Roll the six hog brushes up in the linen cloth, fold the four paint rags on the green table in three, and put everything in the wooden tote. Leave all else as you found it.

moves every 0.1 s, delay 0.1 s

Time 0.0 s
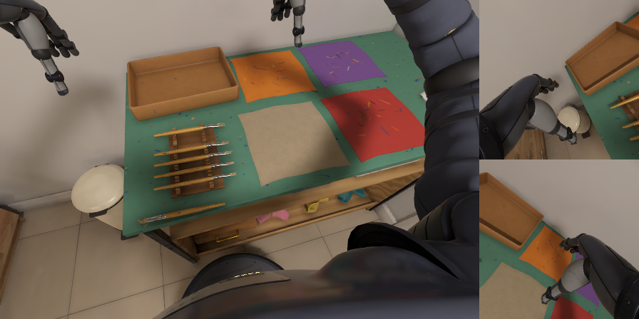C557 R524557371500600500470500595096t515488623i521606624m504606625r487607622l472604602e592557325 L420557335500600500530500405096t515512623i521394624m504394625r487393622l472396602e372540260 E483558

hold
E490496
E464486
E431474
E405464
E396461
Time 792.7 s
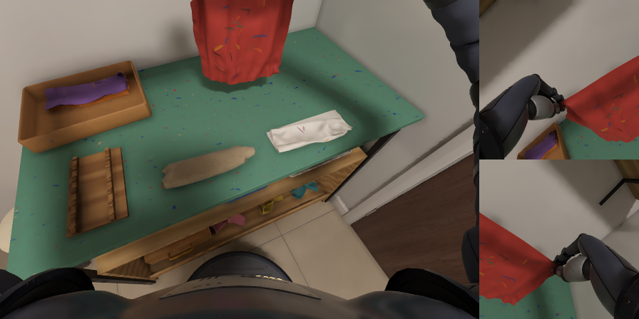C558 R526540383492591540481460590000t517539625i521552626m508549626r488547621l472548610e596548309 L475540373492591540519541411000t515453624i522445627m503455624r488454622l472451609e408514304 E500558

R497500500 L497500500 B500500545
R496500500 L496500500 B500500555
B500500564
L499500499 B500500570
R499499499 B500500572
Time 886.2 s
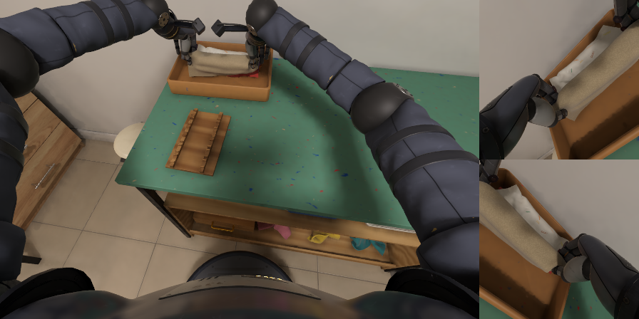C558 R509602405506599508496492600002t516542624i520565625m504552626r487553622l473555610e561568318 L458602411496600509472507404003t515465624i521446626m504449625r488453622l472451609e414544314 E500558

hold
hold
hold
hold
hold
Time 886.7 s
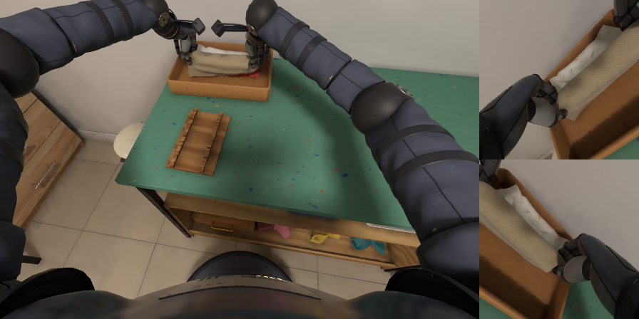C558 R509602405506599508496492600002t516542624i520565625m504552626r487553622l473555610e561568318 L458602411496600509472507404003t515465624i521446626m504449625r488453622l472451609e414544314 E500558

hold
hold
hold
hold
hold
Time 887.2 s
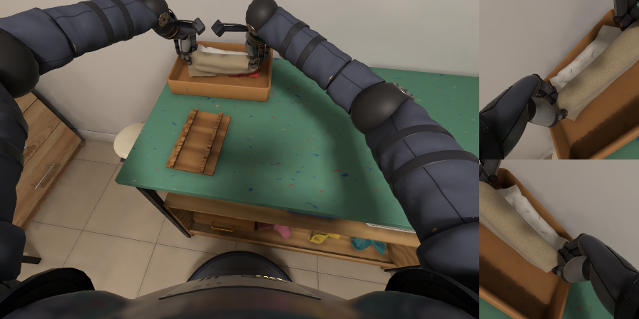C558 R509602405506599508496492600002t516542624i520565625m504552626r487553622l473555610e561568318 L458602411496600509472507404003t515465624i521446626m504449625r488453622l472451609e414544314 E500558

hold
hold
hold
hold
hold
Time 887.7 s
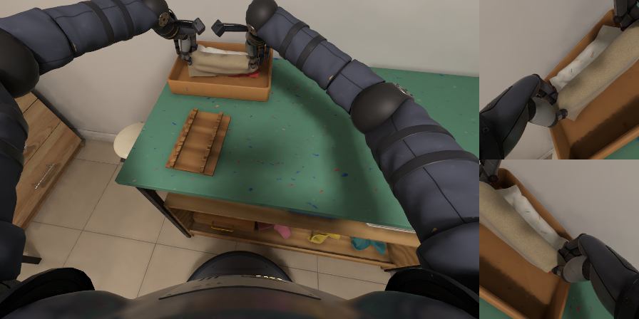C558 R509602405506599508496492600002t516542624i520565625m504552626r487553622l473555610e561568318 L458602411496600509472507404003t515465624i521446626m504449625r488453622l472451609e414544314 E500558

hold
hold
hold
hold
hold
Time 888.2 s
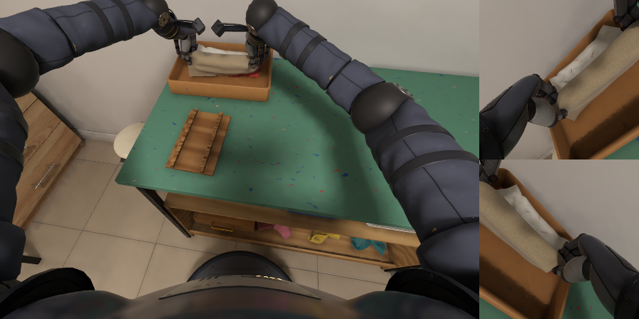C558 R509602405506599508496492600002t516542624i520565625m504552626r487553622l473555610e561568318 L458602411496600509472507404003t515465624i521446626m504449625r488453622l472451609e414544314 E500558

hold
hold
hold
hold
hold
hold
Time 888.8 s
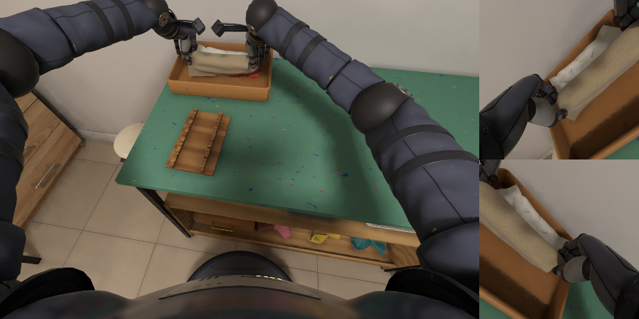C558 R509602405506599508496492600002t516542624i520565625m504552626r487553622l473555610e561568318 L458602411496600509472507404003t515465624i521446626m504449625r488453622l472451609e414544314 E500558

hold
hold
hold
hold
hold
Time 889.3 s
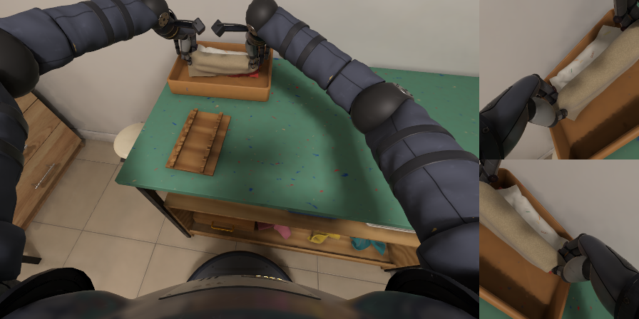C558 R509602405506599508496492600002t516542624i520565625m504552626r487553622l473555610e561568318 L458602411496600509472507404003t515465624i521446626m504449625r488453622l472451609e414544314 E500558

hold
hold
hold
hold
hold
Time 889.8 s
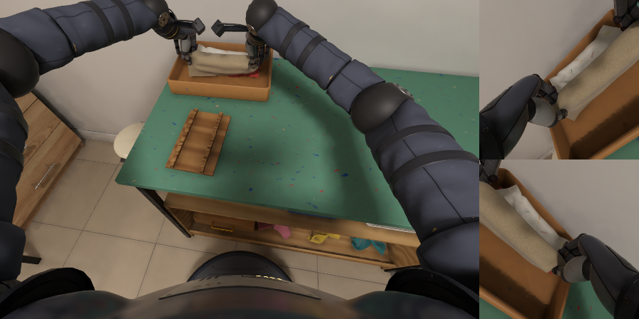C558 R509602405506599508496492600002t516542624i520565625m504552626r487553622l473555610e561568318 L458602411496600509472507404003t515465624i521446626m504449625r488453622l472451609e414544314 E500558

hold
hold
hold
hold
hold
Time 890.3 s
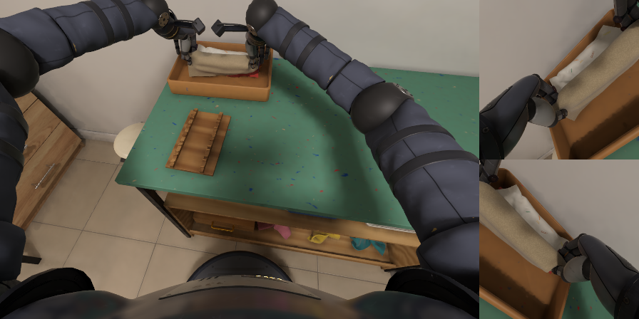C558 R509602405506599508496492600002t516542624i520565625m504552626r487553622l473555610e561568318 L458602411496600509472507404003t515465624i521446626m504449625r488453622l472451609e414544314 E500558

hold
hold
hold
hold
hold
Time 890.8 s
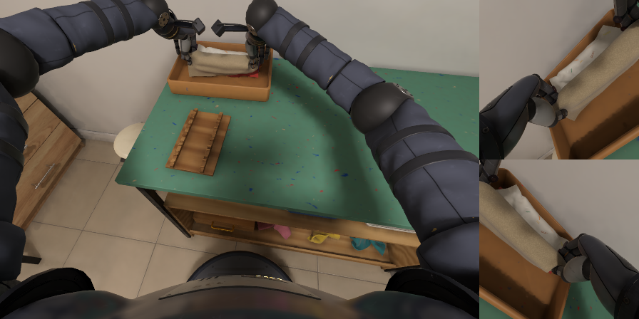C558 R509602405506599508496492600002t516542624i520565625m504552626r487553622l473555610e561568318 L458602411496600509472507404003t515465624i521446626m504449625r488453622l472451609e414544314 E500558

hold
hold
hold
hold
hold
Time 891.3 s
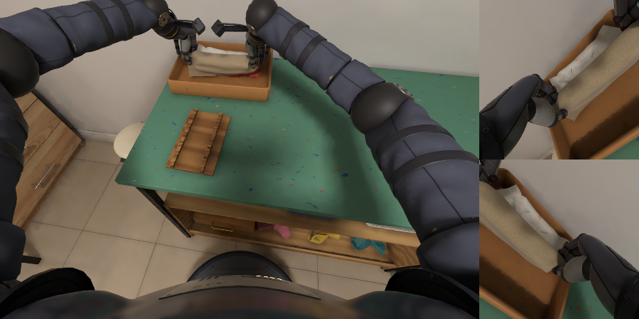C558 R509602405506599508496492600002t516542624i520565625m504552626r487553622l473555610e561568318 L458602411496600509472507404003t515465624i521446626m504449625r488453622l472451609e414544314 E500558

hold
hold
hold
hold
hold
hold
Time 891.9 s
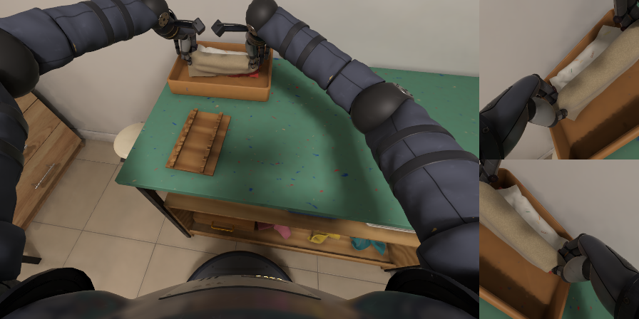C558 R509602405506599508496492600002t516542624i520565625m504552626r487553622l473555610e561568318 L458602411496600509472507404003t515465624i521446626m504449625r488453622l472451609e414544314 E500558

hold
hold
hold
hold
hold
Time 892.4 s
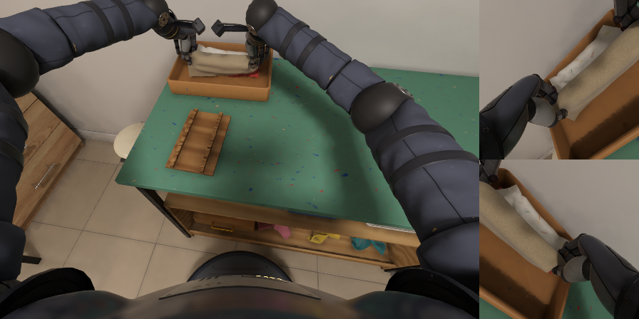C558 R509602405506599508496492600002t516542624i520565625m504552626r487553622l473555610e561568318 L458602411496600509472507404003t515465624i521446626m504449625r488453622l472451609e414544314 E500558

hold
hold
R501500501 L501500502
R501501503 L502501504
R501502505 L502503504
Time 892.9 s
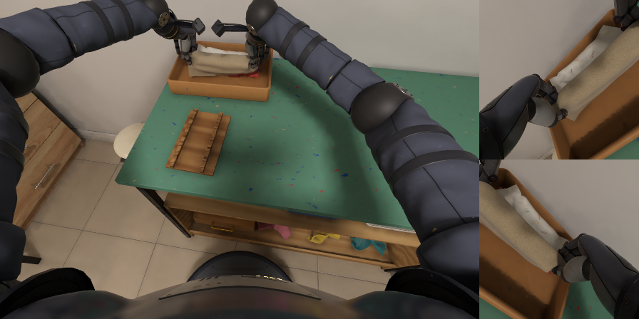C558 R509602405506599508496492600002t516542624i520565625m504552626r487553622l473555610e561568318 L458602411496600509472508404003t515465624i521446626m504449625r488453622l472451609e414544315 E500558

R501504505 L501504504
R500506502 L501505502
R500507498 L500506499
R500507496 L500507496
R499506495e505501499 L500507495
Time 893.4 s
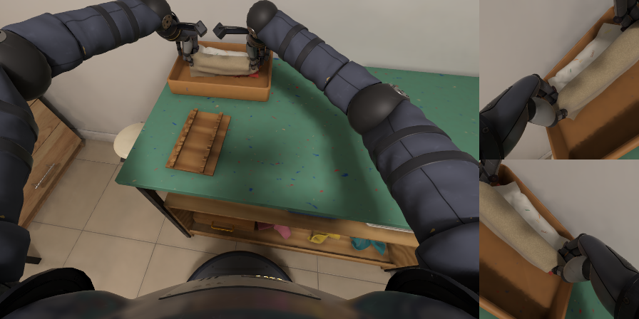C558 R509605406506599508496492600002t516542624i520565625m504552626r487553622l473555610e560569317 L458605413496600509472507404003t515465624i521446626m504449625r488453622l472451609e416546315 E500558

R499506495 L499506495
R499505495499500500500 L499505494
R499505493 L499505493
R499504493 L499505493
R499505493 L500504494499500500500
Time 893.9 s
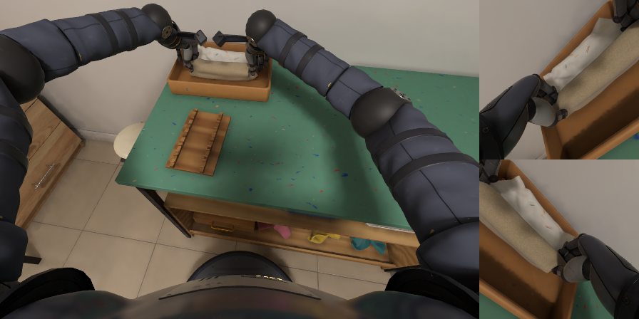C558 R509609404507600508496493600002t516542624i520565625m504552626r487553622l473555610e562571317 L458609410496600509472507404003t515465624i521446626m504449625r488453622l472451609e413546314 E500558

R499505493 L499504494
R499505494499500501500 L499505493
R499505494 L499505493e496495498
R499505494 L500504494e497495498
R500504494 L500504494e497501500
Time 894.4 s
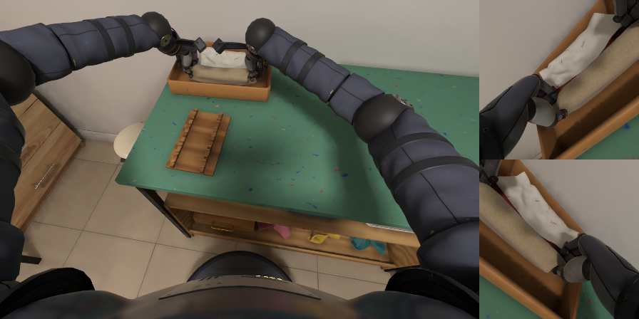C558 R508612400506600507496493600002t516542624i520565625m504552626r487553622l473555610e565573316 L457612406496600508472507404003t515465624i521446626m504449625r488453622l472451609e411546313 E500558

R499503495 L500503495499500500500e496502498
R499503496 L499503496e498499499
R499503496 L499503496e497499498
R499502497 L500502497
R500502498
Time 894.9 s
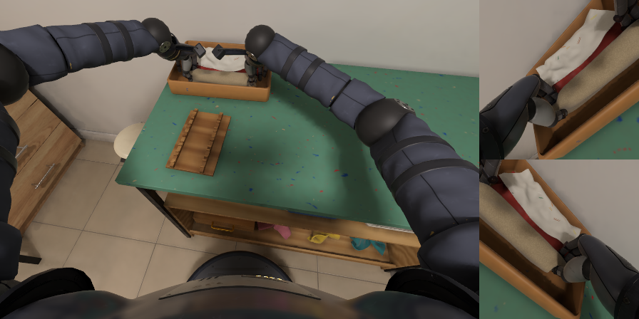C558 R508613398506600507496493600002t516542624i520565625m504552626r487553622l473555610e566575315 L457614404496600507473506404003t515465624i521446626m504449625r488453622l472451609e409546312 E500558

R500501499
hold
hold
hold
hold
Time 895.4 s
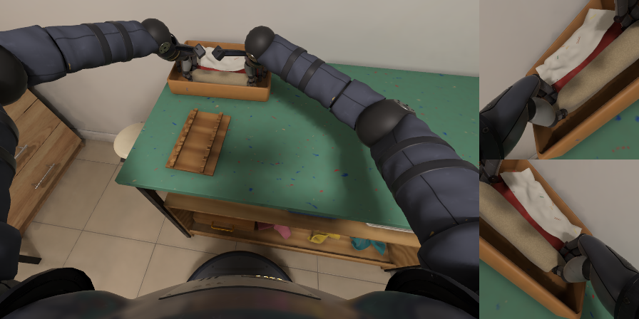C558 R508614397506600507496493600002t516542624i520565625m504552626r487553622l473555610e566575315 L457614403496600507473506404003t515465624i521446626m504449625r488453622l472451609e409546312 E500558

hold
hold
hold
hold
hold
hold
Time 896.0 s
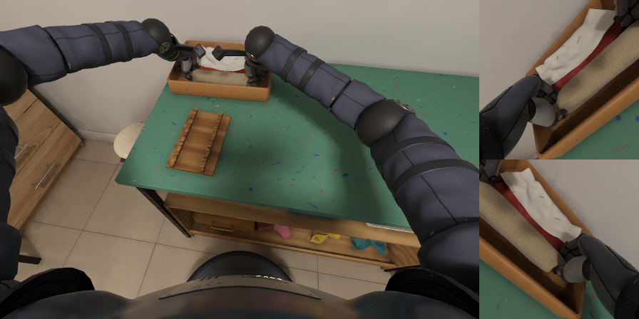C558 R508614397506600507496493600002t516542624i520565625m504552626r487553622l473555610e566575315 L457614403496600507473506404003t515465624i521446626m504449625r488453622l472451609e409546312 E500558

hold
Rt499502499i501500500m500499499r500502500l499502500 Lt500496499i500503499m500500499r499497500l500498500
Rt499492500i501504500m499509500r500509501l500507500 Lt500504500i500493500m500490501r499489501l498492501
R500500501t499481500i500509500m499521501r500519501l499517500 Lt500513500i500487500m500480501r499478502l498480501
Rt499477500i500509500m500517499r501516500l500519500 Lt500516500i500483500m500483500r500479500l500476500
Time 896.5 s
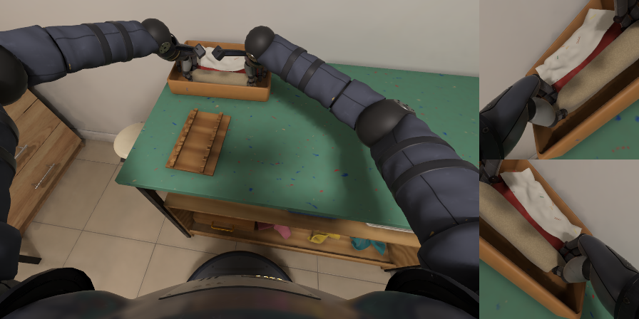C558 R508614397506600507496493600004t516541624i521566625m504554626r487555622l472557610e566575315 L457614403496600507473506404005t515465624i521444626m504447625r487450622l472448610e409546312 E500558

Ri500507500m500511499l500512500 Lt500514500i500483499m500488499
Rm500507499r500507499l501509499 L500500500t500507500i500490500m500492500r501492499
Rm500505500 Lr500493500l501495499
Lr500495500
Rl500501500 Lm500499500
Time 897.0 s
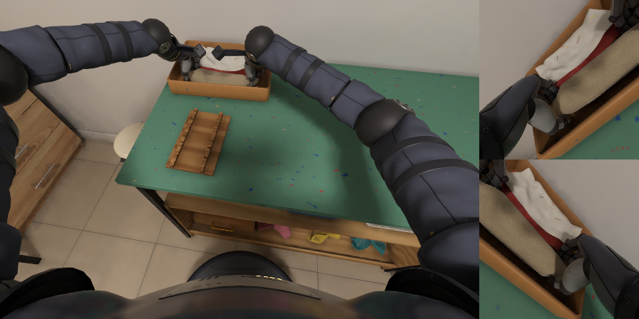C558 R508614397506600507496494600041t515519624i521575625m504574625r488574621l473577609e566575315 L457614403496600507473506404042t515482624i521424626m504426626r487427622l472424610e409546312 E500558

L500500500
hold
hold
L500500501
hold
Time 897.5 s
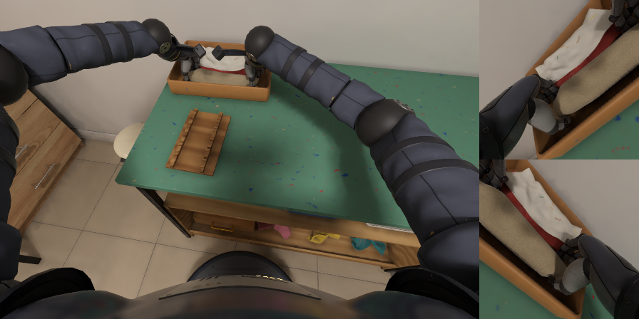C558 R508614397506600507496493600042t515518624i521576625m504575625r487575621l473578609e566575315 L457614403496600507473506404042t515482624i521424626m504425626r487424622l472422609e409546312 E500558

R500500501
hold
hold
L500499501
R500499501
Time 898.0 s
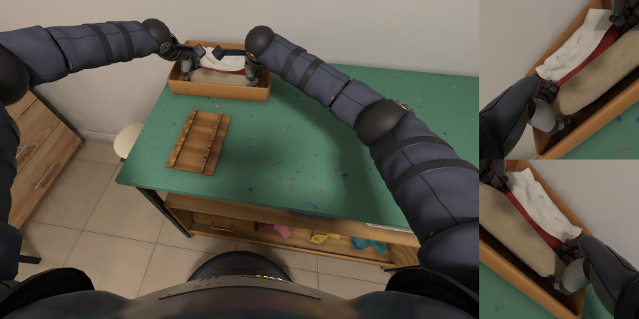C558 R508614398506600507496494600042t515518624i521576625m504575625r487575621l473578609e566575315 L457614404496600507473506404042t515482624i521424626m504425626r487424622l472422609e409546313 E500558

hold
L500500500
R500500500 L500500501
hold
R501498500 L500498500
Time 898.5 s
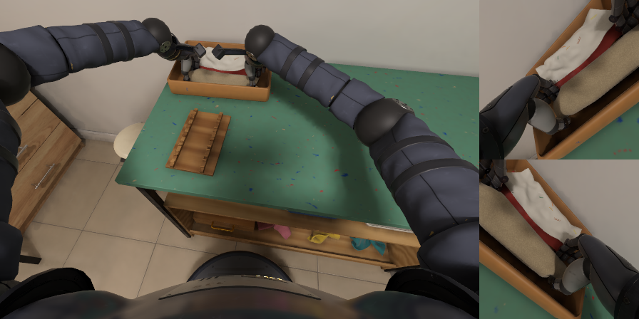C558 R508614398506600507496494600042t515518624i521576625m504575625r487575621l473578609e566575315 L457614404496600507473506404042t515482624i521424626m504425626r487424622l472422609e409546313 E500558

R500495500 L500495500
R500490500 L500490500
R500488500 L500488499
R501487500 L500487499
R500487500 L500487500
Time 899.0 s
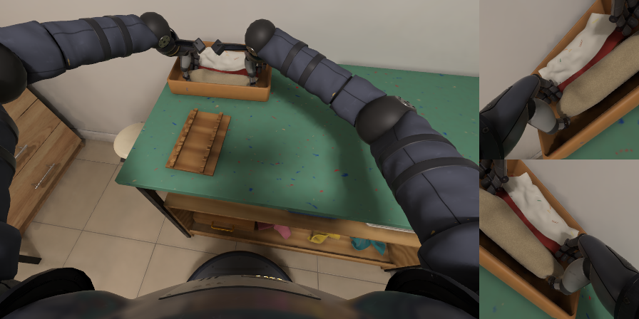C558 R508610398506600507496493600042t515518624i521576625m504575625r487575621l473578609e566574316 L457610404496600507473506404042t515482624i521424626m504425626r487424622l472422609e409544312 E500558

R500487500 L500487500
R500487499 L500487500
R500487500 L500487500
R500487500 L500487500
R500487500 L500487500
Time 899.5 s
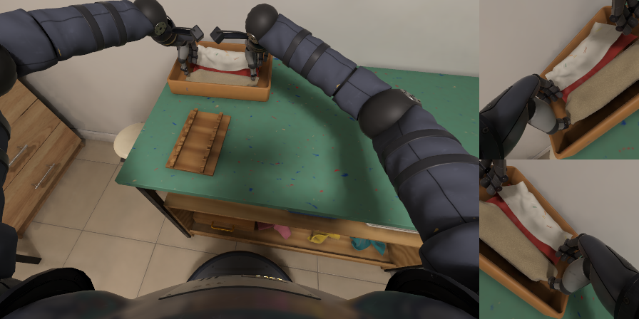C558 R508603398506600507496493600042t515518624i521576625m504575625r487575621l473578609e566570317 L457603404496600507472506404042t515482624i521424626m504425626r487424622l472422609e408541312 E500558

R500487500 L500487500
R500487500 L500487499e500491499
R500487499 L500487499
R500487499 L500487500
R500487499 L499487500500500499500
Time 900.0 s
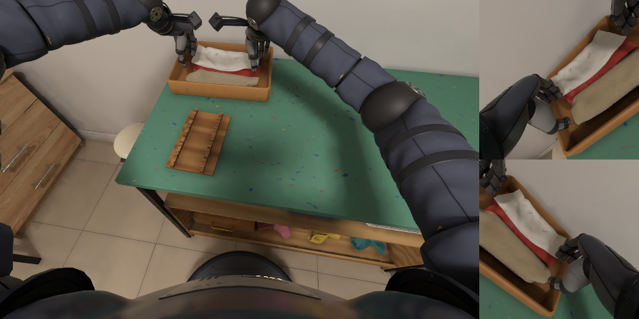C558 R508596398506600507496493600042t515518624i521576625m504575625r487575621l473578609e566567317 L457596404496600507473506404042t515482624i521424626m504425626r487424622l472422609e408538311 E500558

R501487499500500501500 L498487499
R501487499 L498487499500500499500
R502488499500500501500e505492500 L499487499500500499500
R501488498500500502500 L499488499500500498500
R502488498500500502500 L499488499
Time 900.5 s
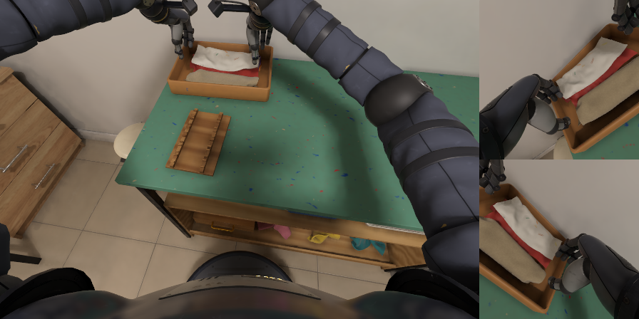C558 R509589398504600507496493600042t515518624i521576625m504575625r487575621l473578609e566564318 L456589404497600507473506404042t515482624i521424626m504425626r487424622l472422609e407535310 E500558

R501489499 L499489499500500499500
R501491499500500501500 L499491499499500499500
R501492499500500501500 L498493499
R501494499500500501500 L499494499500500499500
R501496499 L499495499
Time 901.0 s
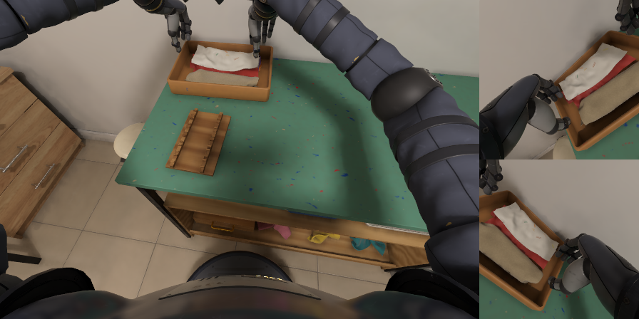C558 R509584397502600507496493600042t515518624i521576625m504575625r487575621l473578609e568561318 L456584403500600507473506404042t515482624i521424626m504425626r487424622l472422609e406534309 E500558

hold
R500499500
hold
hold
R506495493500499501500t500492500i500509500m500509500r500509500l500508500 L499496492500499499500t500508500i500493500m500492500r500492500l500493500
R511491485501498502500t500483500i500517500m500517500r500516501l500514499 L497491483500498498500t500516500i500484500m500484500r500486500l500485499e485489489
